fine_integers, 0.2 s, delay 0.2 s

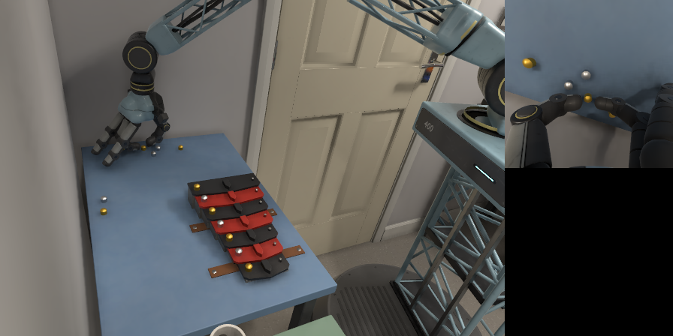R 879 -268 11, 5 -6 -100, 79 62 0, 19, tips 0 -23 158, 30 122 159, 0 19 160, -30 123 159. Camera 743 665 555, -17 -83 -54, -99 13 11
87874,-26836,1095,13461,27629,-548,1906,0,-2288,15786,3034,12224,15923,0,1947,15956,-3034,12277,15881

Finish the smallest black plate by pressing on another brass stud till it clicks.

87878,-26865,877,13451,27616,-547,501,0,-1551,15799,3034,12516,15637,0,1180,16030,-3034,12539,15657
